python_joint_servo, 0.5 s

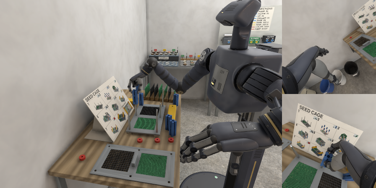R joints 20 34 4 120 39 -95 38, 524 -300 205, 9 33 -94, 96 -27 0, 24, tips 15 27 124, 24 66 125, 6 66 125, -10 43 56, -22 41 51. L joints -60 60 89 122 104 -66 -14, 360 470 342, 29 -9 -95, -91 27 -30, 96, tips 15 12 123, 21 -106 124, 4 -106 125, -13 -107 122, -28 -104 102. Torso joints 699. Base. Camera 522 769 647, -3 -92 -40, -100 5 -3
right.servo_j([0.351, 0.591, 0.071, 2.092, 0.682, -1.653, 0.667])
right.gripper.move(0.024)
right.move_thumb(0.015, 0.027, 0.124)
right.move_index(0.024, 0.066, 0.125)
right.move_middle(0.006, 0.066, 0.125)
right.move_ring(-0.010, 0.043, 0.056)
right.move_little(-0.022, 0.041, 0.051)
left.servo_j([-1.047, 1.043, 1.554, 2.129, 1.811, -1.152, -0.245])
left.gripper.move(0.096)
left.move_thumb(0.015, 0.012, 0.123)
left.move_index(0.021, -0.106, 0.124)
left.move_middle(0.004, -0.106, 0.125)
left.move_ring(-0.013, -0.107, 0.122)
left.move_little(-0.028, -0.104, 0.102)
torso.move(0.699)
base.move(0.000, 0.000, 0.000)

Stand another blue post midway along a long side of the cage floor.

right.servo_j([0.204, 0.555, 0.072, 2.055, 0.620, -1.486, 0.613])
right.gripper.move(0.009)
right.move_thumb(0.017, 0.049, 0.118)
right.move_index(0.023, 0.057, 0.123)
right.move_middle(0.006, 0.055, 0.122)
right.move_ring(-0.010, 0.042, 0.056)
right.move_little(-0.021, 0.041, 0.051)
